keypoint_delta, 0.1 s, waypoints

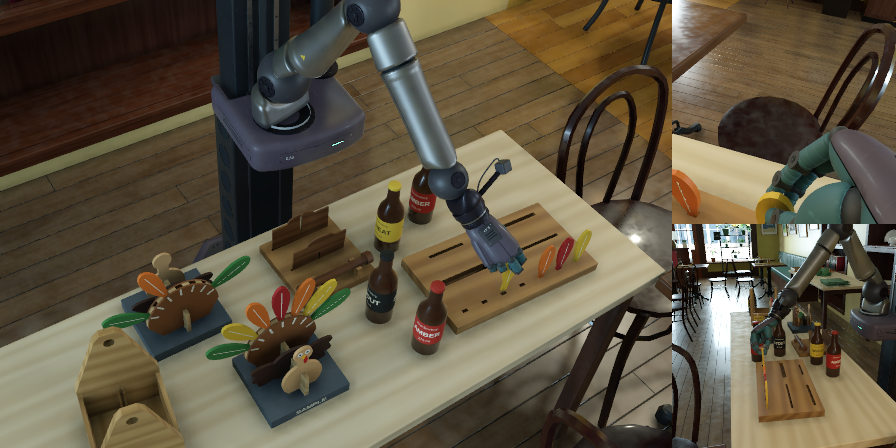R 423 1269 1107, 41 88 23, 49 0 -87, 1, tips 15 39 124, 23 56 125, 7 55 125, -10 43 56, -22 42 51. Base. Camera 1401, 4 73 68, 100 -5 0

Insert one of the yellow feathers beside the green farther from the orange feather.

R478459502502500495498500502t501514495i499493497m499492496r500500500l500500500 B500500500
